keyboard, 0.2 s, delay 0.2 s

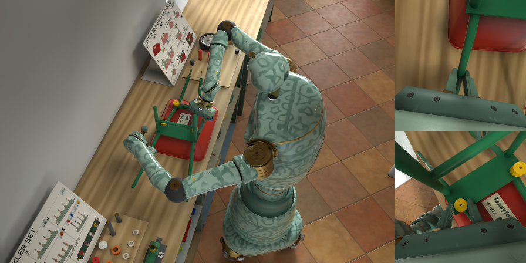R -5 1435 1076, -31 84 -44, -81 0 58, 33. L -218 1494 967, 15 94 31, 91 0 -43, 15. Base. Camera 2391, 0 80 59, 100 0 0

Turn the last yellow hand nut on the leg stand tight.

R> x33 L> x15
